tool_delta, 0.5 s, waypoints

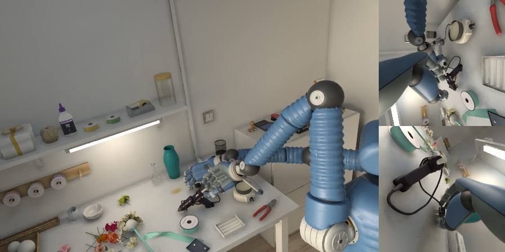R -111 1049 1369, -33 84 44, -94 -23 -27, 51, tips 23 36 198, 37 113 200, 7 113 199, -22 113 194. L -30 895 1110, -78 63 2, -13 -14 -98, 41, tips 26 -41 198, 37 -108 199, 7 -108 199, -22 -108 194. Camera 1082, -7 43 90, 99 15 0

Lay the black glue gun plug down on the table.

R500502504498510508499t506501500i500500500m500500500r500500500 L500500500500500500499t500500500i500500500r500500500
